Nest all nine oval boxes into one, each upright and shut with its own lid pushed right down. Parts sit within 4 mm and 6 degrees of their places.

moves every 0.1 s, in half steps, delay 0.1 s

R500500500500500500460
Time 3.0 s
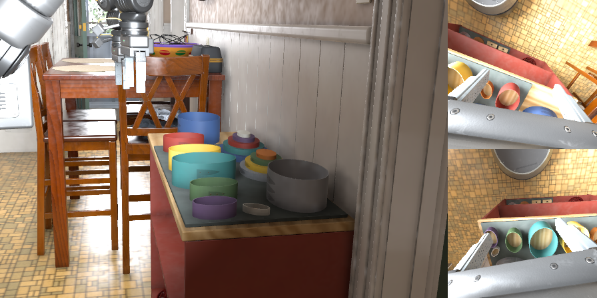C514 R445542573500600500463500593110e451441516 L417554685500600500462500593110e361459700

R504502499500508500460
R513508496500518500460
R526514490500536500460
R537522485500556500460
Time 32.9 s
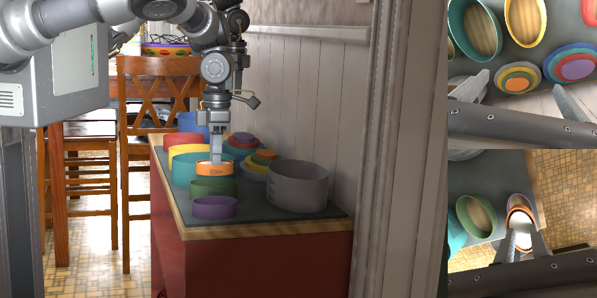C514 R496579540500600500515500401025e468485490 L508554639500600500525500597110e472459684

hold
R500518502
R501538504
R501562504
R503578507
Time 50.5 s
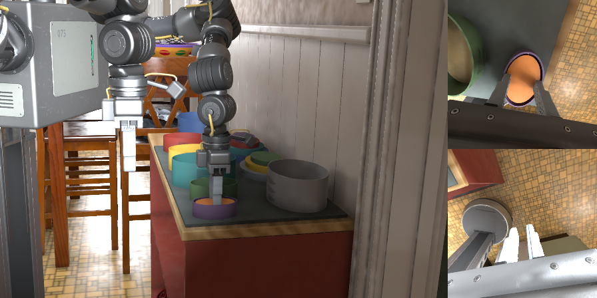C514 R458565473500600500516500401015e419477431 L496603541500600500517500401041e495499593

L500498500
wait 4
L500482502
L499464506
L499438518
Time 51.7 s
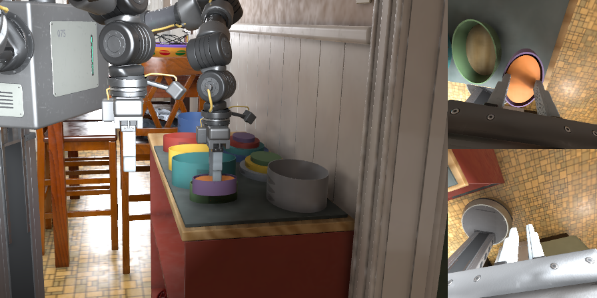C514 R458565473500600500516500401015e419477431 L496589548500600500517500401041e497488601

L497504601
L496506582500496500500
L496504554
L498502526
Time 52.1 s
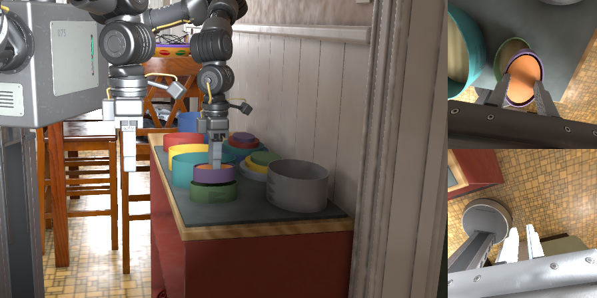C514 R458565474500600500516500401015e419477431 L495589568501600500521500402041e501485620

hold
L500500502
hold
hold
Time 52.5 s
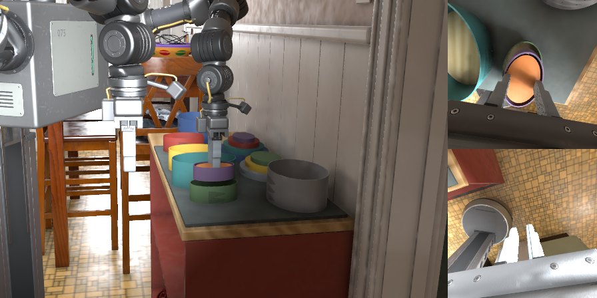C514 R458565473500600500516500401015e419477431 L495589570501600500521500402041e501485621

hold
hold
L500514498
L502528498
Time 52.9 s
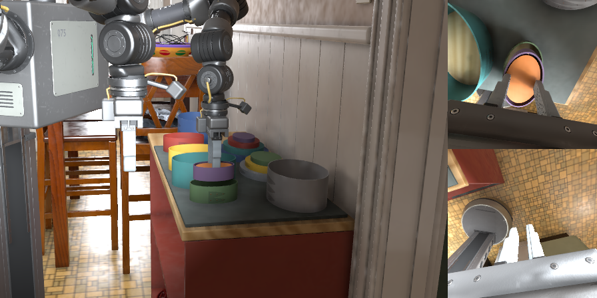C514 R458565473500600500516500401015e419477431 L495589570501600500521500402041e502486621

L502546500
L500554500
L500548500500498500500e506532489
L500536500
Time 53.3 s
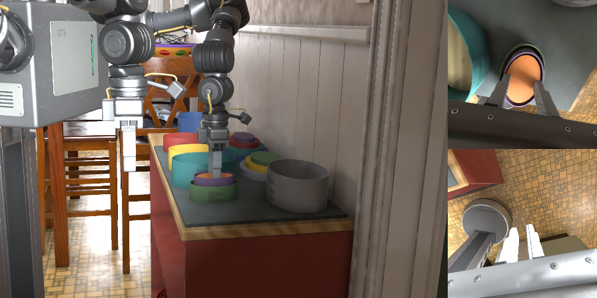C514 R458565473500600500516500401015e419477431 L495597570500600500521500402041e503492620

L500520502500500500500
hold
hold
L500500500
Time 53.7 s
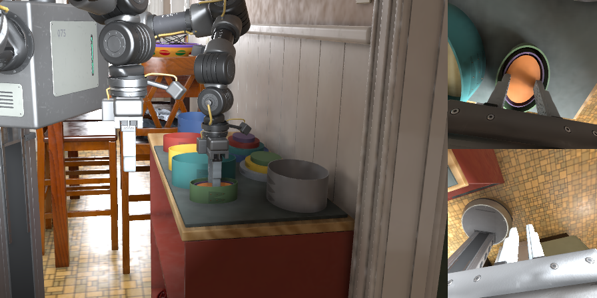C514 R458565473500600500516500401015e419477431 L495602570500600500521500402041e503495618

L500500500500500500490
hold
hold
hold
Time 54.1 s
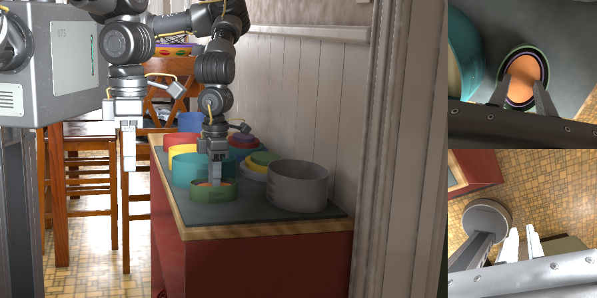C514 R458565473500600500516500401015e419477431 L495602570500600500521500402031e503495618

hold
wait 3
L500480500
L502460500500496500540
L522442503500480500540
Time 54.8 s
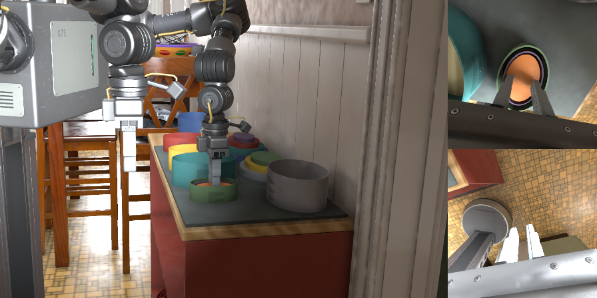C514 R458565473500600500516500401015e419477431 L495600570500600500521500402031e503495619

L546436507500460500540
L567446510500442500540
L577462511500434500540
L583476512500428500527e501496518
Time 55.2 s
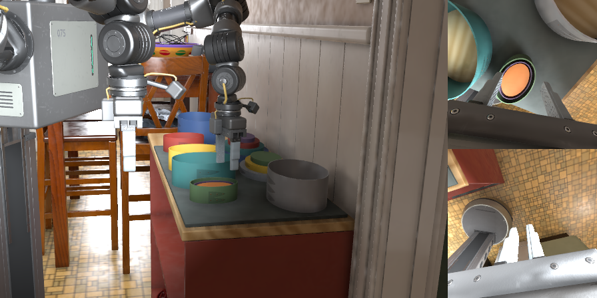C514 R458565473500600500516500401015e419477431 L507588572500600500555500416081e502487625

L585484512500426500500e503504510
L583490512500428500500e504512503
L583496514500428500500e504518499
L583498514500428498500
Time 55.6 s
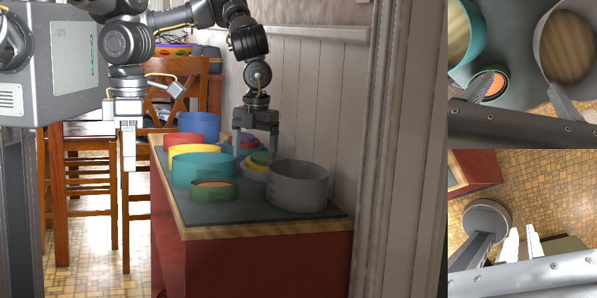C514 R458565473500600500516500401015e419477431 L522585574500600500586501449094e503488626

L583498512500428498500
L583498512500428500500
L579498512500432500500
L561498509500446498500
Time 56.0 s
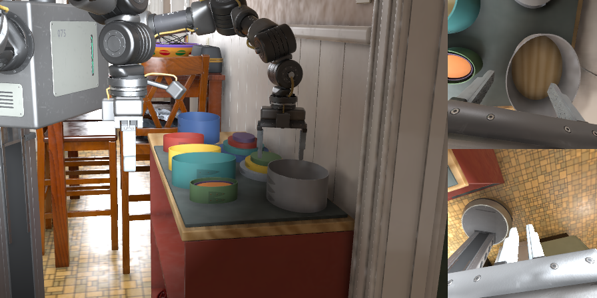C514 R458565473500600500516500401015e419477431 L541585577499600500600501504094e504495622

L542498506500462498500
L522500503500482498500
hold
hold
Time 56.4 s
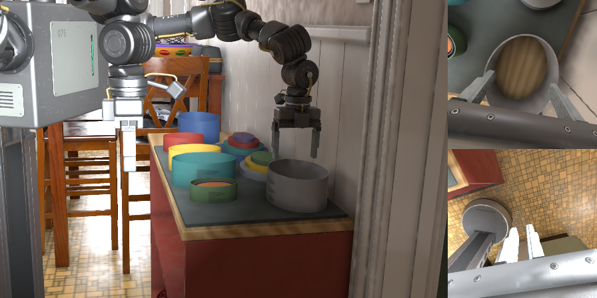C514 R458565473500600500516500401015e419477431 L547585578500600500598500521094e504498618

L500498500500500500500
hold
hold
L498514500
L498530502
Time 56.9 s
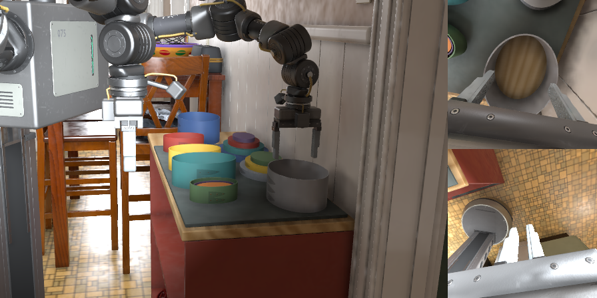C514 R458565473500600500516500401015e419477431 L547585578500600500598500522094e504497618

L500550502
L502560502
L500568500
L498566500
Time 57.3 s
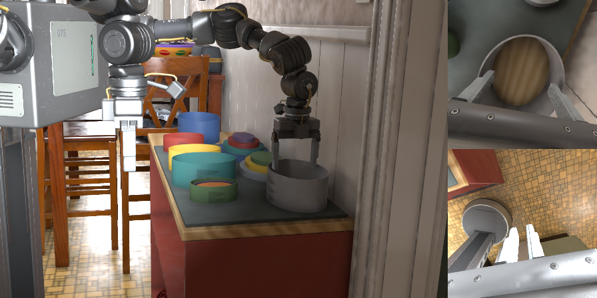C514 R458565473500600500516500401015e419477431 L547595578500600500598500521094e505506618

L500554500
L500540500500500498513
L500522500
L500510500
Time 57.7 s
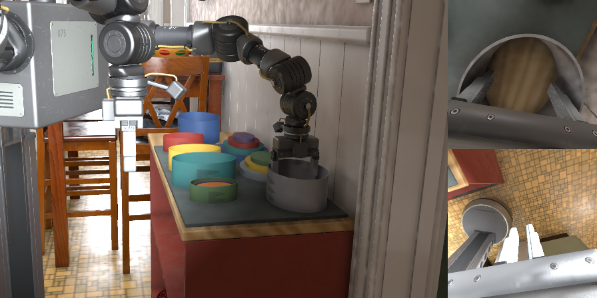C514 R458565473500600500516500401015e419477431 L547605578500600500598500521094e505511616

L500502500
hold
hold
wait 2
L500484500e500480502
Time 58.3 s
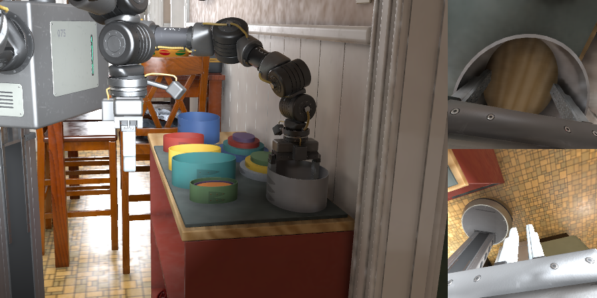C514 R458565473500600500516500401015e419477431 L547606578500600500598500521103e505512616

L500464502
L499434510
L494420525500502500500
L490422553
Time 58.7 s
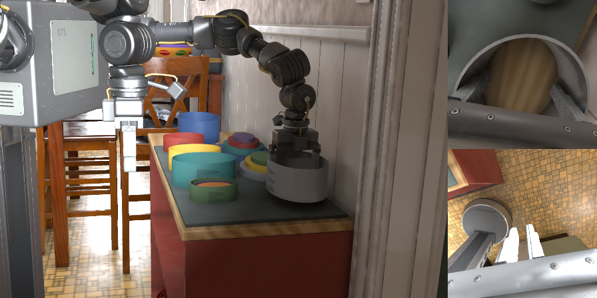C514 R458565473500600500516500401015e419477431 L547595580501600500598499521103e505503621

L482440580500504502500
L479456600500506502500
L478464606500506502500e490462608
L478474610500506500500e484470611
